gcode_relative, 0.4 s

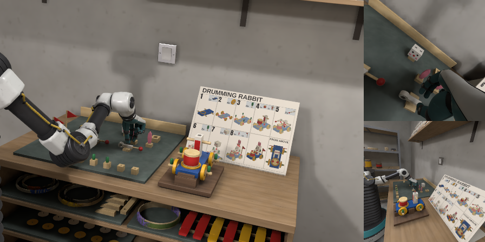R 552 -453 58, 4 0 -100, 98 -18 4, 17, tips 15 32 123, 23 65 125, 6 63 125, -10 40 65, -22 39 59. Base. Camera -991 -846 690, 94 12 -32, 15 -98 9

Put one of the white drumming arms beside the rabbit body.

G91 G1 X0.1 Y0.2 Z-10.2 A0.0 B0.0 C0.0 S23.4
M100 (thumb) -0.1 -1.3 0.2
M100 (middle) 0.0 1.0 0.2
